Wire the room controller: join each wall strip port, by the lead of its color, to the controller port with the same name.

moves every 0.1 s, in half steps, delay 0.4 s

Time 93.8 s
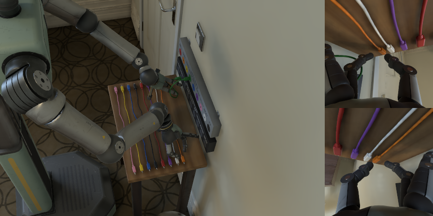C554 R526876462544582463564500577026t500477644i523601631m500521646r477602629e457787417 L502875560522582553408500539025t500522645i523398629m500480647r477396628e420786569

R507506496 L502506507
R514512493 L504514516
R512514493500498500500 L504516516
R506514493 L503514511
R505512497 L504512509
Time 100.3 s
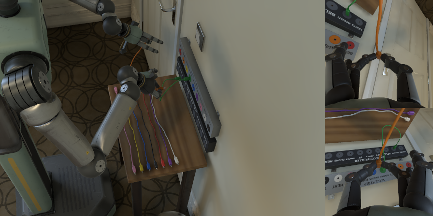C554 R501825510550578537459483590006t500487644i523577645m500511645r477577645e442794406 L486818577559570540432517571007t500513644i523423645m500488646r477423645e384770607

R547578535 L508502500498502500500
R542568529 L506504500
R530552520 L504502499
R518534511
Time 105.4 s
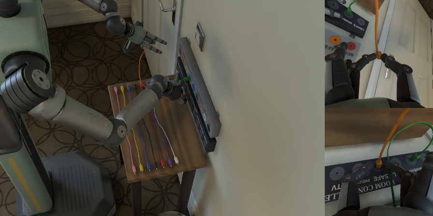C554 R529859527551579535463483591024t500478645i523602630m500520646r477599632e458786431 L490820578560571537434518573007t500513644i523423645m500488646r477423645e387766609

R458436471
R453424465r500504496 L499498498500502500500
R450418462 L501498494500506500500
R448418462500500498500 L507496487500510502500
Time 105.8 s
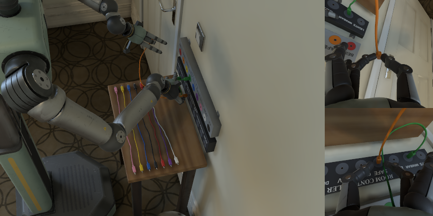C554 R525853525551579535463483591023t500479645i523602629m500519646r477599633e457787426 L490820578560571537434518573007t500513644i523423645m500488646r477423645e387766609

R448418460501502496500r500504496 L513492481499518504500
R451422457501504496500 L519492476499524504500
R464432447501508496500 L522492470497530503500
R481448435500514494500r500504496 L525490467497532505500
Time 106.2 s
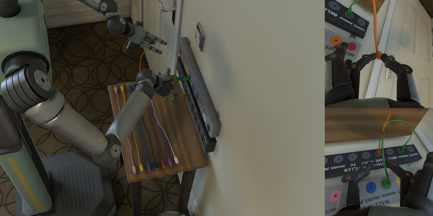C554 R515838518551579535463483591023t500479645i523602629m500519646r477599633e453789414 L490820577561571536435518574007t500513644i523423645m500488646r477423645e387765610

R502470426496522493500 L527490468499532506500
R518486422496528493500 L529490468499534506500t500483493m500528485r500499500
R523496427495526495500 L527492468499534506500t500485494m500525487
R520498439495522495500r500504496 L527492468497534505500t500483493m500527485
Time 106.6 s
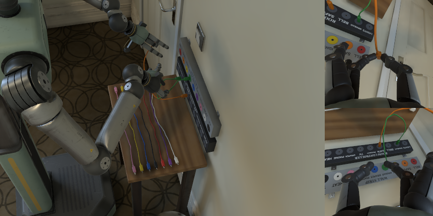C554 R505821509554577534465483592023t500479645i523602629m500519646r477598633e445793407 L495819572564573524449517584007t500513644i523423645m500488646r477423645e388764610

R511500457497516495500 L526496470496534507500t500484493m500525487
R506498475499510498500 L525502475499530506500
R501500488r500507494 L527510474499524504500t500482492m500527485
L531516475499514504500t500484493m500524487
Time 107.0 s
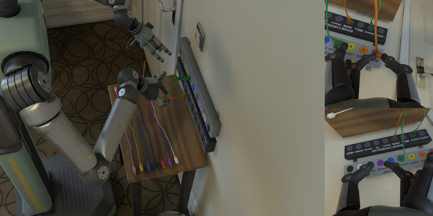C554 R508817492563575522481487597023t500479645i523602629m500519646r477598633e446789396 L501817565564576507470516594007t500513645i523423645m500488646r477422645e393763610

Rr500504496 L535528476500506502500
Rr500501499 L536536478
L527532484t500482492m500527486
Rr500503497 L517520492500500498500t500479490i500499500m500531482
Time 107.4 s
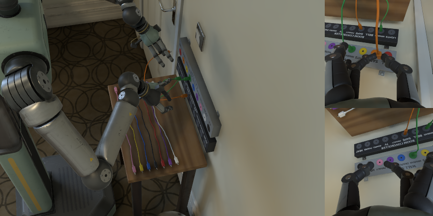C554 R510817486566574515490489599023t500479645i523602629m500519646r477599633e449786392 L507818559561579492491517598007t500513645i523423645m500489646r477422645e399763608

Rr500503497 L505510495t500480490i500500501m500530482r500501500
Lt500484493m500524487
Li500501500
Li500500499
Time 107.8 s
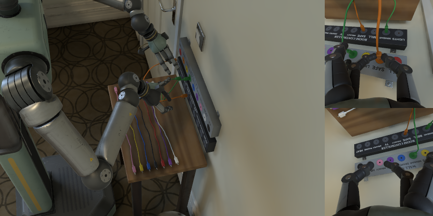C554 R510817486566574515490489599023t500479645i523602629m500519646r477601631e449786392 L515825554560580490494517598007t500513645i523423645m500489646r477422645e406767602

hold
hold
L510496502500496498500
L519496505500494498500
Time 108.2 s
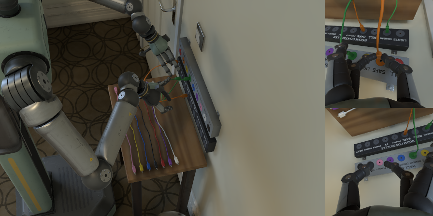C554 R510817486566574515489489599023t500479645i523602629m500519646r477601631e449786392 L516827554560579490494517598007t500513645i523423646m500489646r477423645e406768602

L520498503500496498500
L517498504
L516498504
L516496504
L517496504t500481491m500529484r500499500
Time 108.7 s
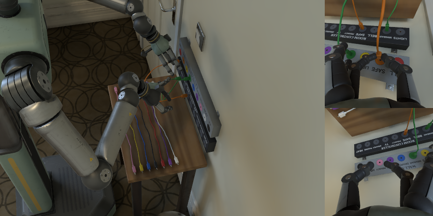C554 R510817486566574515489489599023t500479645i523602629m500519646r477601631e449786392 L518826555561579491492517598007t500513645i523422645m500489646r477423645e407768601

L521498505t500478488m500533480
L525498506t500475486m500537476
L527498507t500472484m500541472
L523496506t500470481m500544468
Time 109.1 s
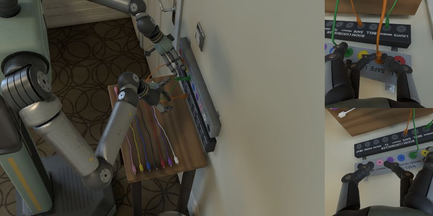C554 R510817486566574515489489599023t500479645i523602629m500519646r477601631e449786392 L521826555561579491492517598007t500513645i523422645m500489646r477423645e409768600

Lt500469481m500545466
hold
hold
L516494502
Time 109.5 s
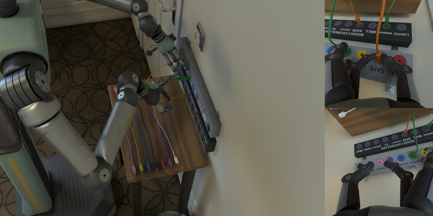C554 R510817486566574515489489599023t500479645i523602629m500519646r477601631e449786392 L523827556561579491492517598006t500512644i523422645m500488646r477422645e411768598

L510494501
R502500499 L506494500
L500494498
L497494497
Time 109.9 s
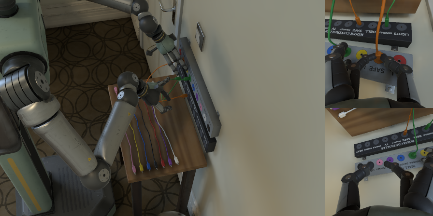C554 R510817486566574515489489599023t500479645i523602629m500519646r477601631e449786392 L523827556560579491492517598005t500511644i523422645m500488646r477422645e412768598

L495494497t500476487m500537477
L493494496t500491496m500514494
Lt500500499m500500501
L495496497t500500499m500499500
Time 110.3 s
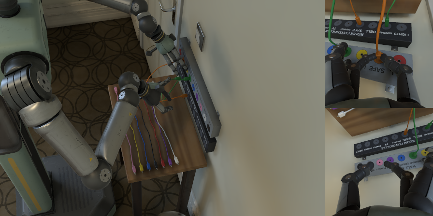C554 R510817486566574515489489599023t500479645i523602629m500519646r477601631e449786392 L523827556561579492492517598006t500512644i523422645m500488646r477422645e411768599

Lt500500499
Lm500500499
Lt500501499i500498499m500498499r500498499
Lt500504500i500491496m500495499r500491495
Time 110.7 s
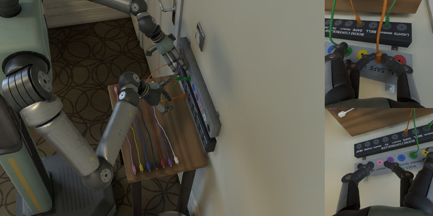C554 R510817486566574515490489599023t500479645i523602629m500519646r477601631e449786392 L522826556561578492491517598009t500514644i523422645m500487647r477422645e410769599

Lt500506500i500487493m500495500r500486492
Lt500505501i500483490r500486492
R497500497t500499500m500501500 L496496499i500485490r500487492
R485502486500506500500 L487484501500500498500r500489492
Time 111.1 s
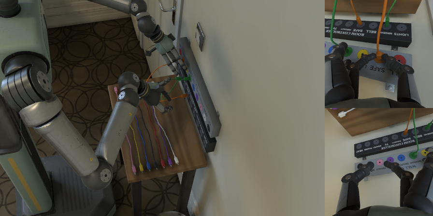C554 R510817486566574515489489599023t500479645i523602629m500519646r477601631e449786392 L522826556562578492492517598012t500516644i523421644m500485646r477421645e410769599

R470504472500512502500 L475470502501500496500i500493495r500492494
R452506455499518506500 L465456501501500494500r500496496
R437510441498524508500 L454448503504498493500i500498498
R429512430499528506500 L438456499504490493500i500499499r500498498
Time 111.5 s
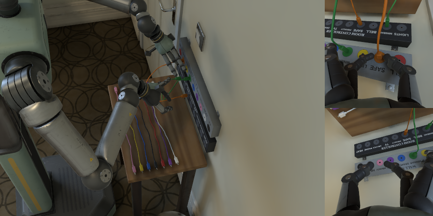C554 R510817486566574515490489599023t500479645i523602629m500520646r477601631e449786392 L521826555562578492492517598021t500520645i523403634m500481646r477404635e410768600

R426514426500528508500 L426470491504482493500i500498498
R425514423500530508500 L421490486506476493500i500497497e459500514
R425518423500530508500 L418506483505470495500
R433528431499530510500 L418514483503466495500
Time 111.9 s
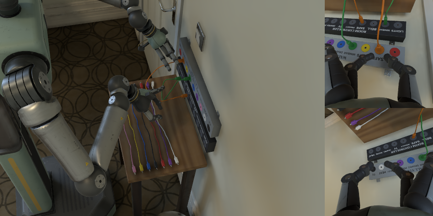C554 R499819475564577504506490599024t500478645i523602629m500520646r477601631e444786387 L513816557565575494491515598022t500521645i523400631m500481646r477399630e403766604

R442542442499532512500 L418516483503466497500
R462568462499530510500 L416516483504466501500
R484592483499526506500 L418514483503466503500i500496497
R500606502497524503500 L418516483501466504500
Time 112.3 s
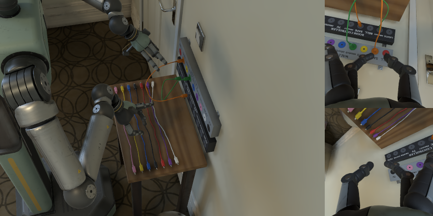C554 R482823458559580491528490596024t500478645i523602629m500520646r477601631e438783376 L496815554568572510472513595022t500521645i523400631m500481646r477397629e394766608

R512606511497524503500 L419516486499468506500i500498498
R516604517495524503500 L415516485496468507500
R522602518493526502500 L415518485494468509500e472528479
R539594518494528500500 L424528483491468510500
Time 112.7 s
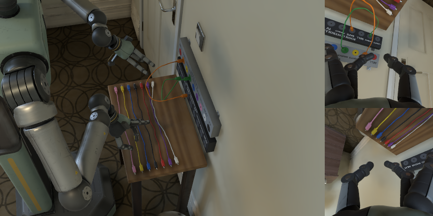C554 R476840451551583478548493587024t500478645i523602629m500520646r477601631e435783374 L477819551563572528448511585022t500521645i523398630m500481646r477397629e388771605

R557584519494528500500 L437542486491468510500
R577560522496520501500 L460568488491470510500
R593538524498512500500 L478592488492472508500
R603516524 L497602489496474507500
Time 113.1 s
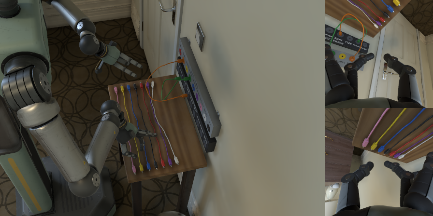C554 R481863454544583465565498576024t500478645i523602629m500520646r477601631e439789388 L459823548550577539429511569022t500521645i523397629m500481646r477397629e382777601

R601504524 L511602490500474508500
R591500515 L518604492502472509500
R573500504 L526600496504474507500
R552500499 L541594502507486506500
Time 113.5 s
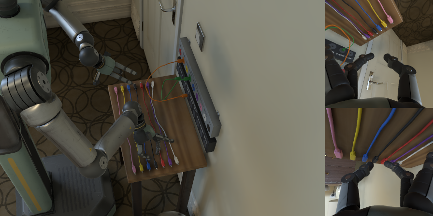C554 R498875459538582457575500567024t500478645i523602629m500520646r477601631e443794406 L452840546535583544415510551022t500521645i523397629m500481646r477397629e380783595

R531500493 L557582510507498504500
R512500495 L576562517
L591536523502502500500
R498498500 L596514527
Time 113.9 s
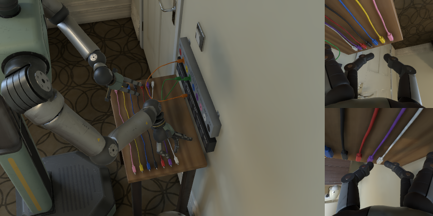C554 R517876462538582457575500567024t500478645i523602629m500520646r477601631e451791417 L457863545521583551406503534022t500521645i523397629m500481646r477397629e388791584

L598502527
L588500528
L567500529
L541500527
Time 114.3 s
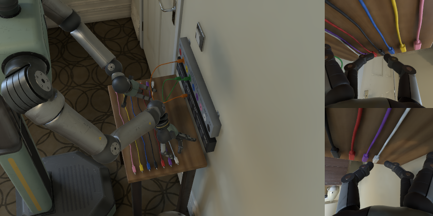C554 R520876461538582457574500567024t500478645i523602629m500520646r477601631e453790418 L472874548519582554406500534022t500521645i523397629m500481646r477397629e401792575

L522500520
L508500510
hold
hold
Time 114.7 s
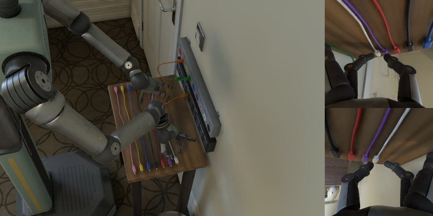C554 R520876461539582457574500567024t500478645i523602629m500520646r477601631e453790418 L492876555519582554406500534022t500521645i523397629m500481646r477397629e412790570

hold
R506506493 L506504510500498500500
R510512486500498500500 L512510519500496500500
R510516486 L510514517500496500500
R505514489 L504514509
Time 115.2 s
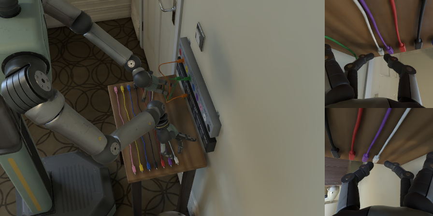C554 R520876461539582457574500567024t500478645i523602629m500520646r477601631e453790418 L494876557520582554406500534022t500521645i523397629m500481646r477397629e414789570

R501510496 L503510503
R502508499 L508508502500500498500
R502504500
L503508503
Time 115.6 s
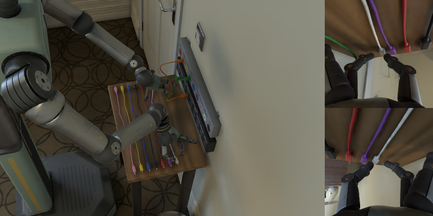C554 R522879459539582457574500568024t500478645i523602629m500520646r477601631e453790418 L496878560518582554405500532022t500521645i523397629m500481646r477397629e416789569

Lt500498500
R500500502t500501500m500499500r500502498 Lt500500501m500501500
Rt500504500m500495500 Lt500501500m500504500
hold
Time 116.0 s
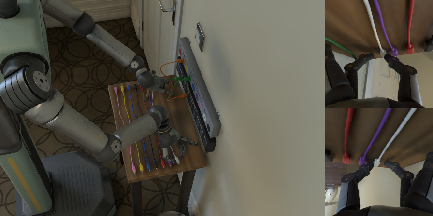C554 R522881458539582458574500568024t500478645i523602629m500520646r477601631e454789419 L497879560518582555405500532024t500522645i523397629m500481646r477397629e417788567

Rt500505500m500495500 Lm500504500
Rt500505500m500495500 Lt500501501m500504501
Rt500505500m500495500 Lt500502501m500504500
Rt500505500m500495500 Lm500505500
Rt500503500m500495500 Lm500505500
